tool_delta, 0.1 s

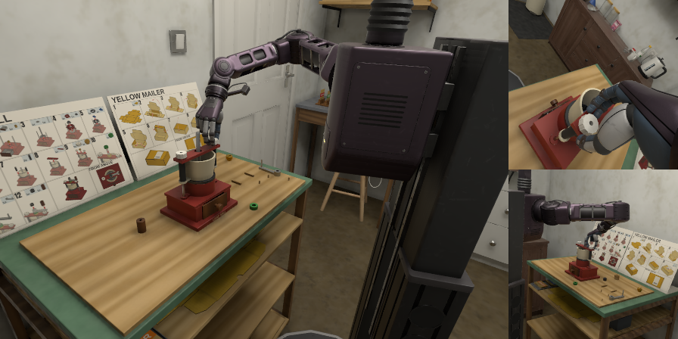R -102 304 825, 0 100 0, -26 0 -96, 33, tips 13 16 104, 20 62 105, 5 62 105, -8 33 56, -18 33 50. Base. Camera 523, 2 43 90, 100 -5 0

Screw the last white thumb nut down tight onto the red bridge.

R500501500500500439499t500500500i501501500m500500500r500500500l500500500 B500500500
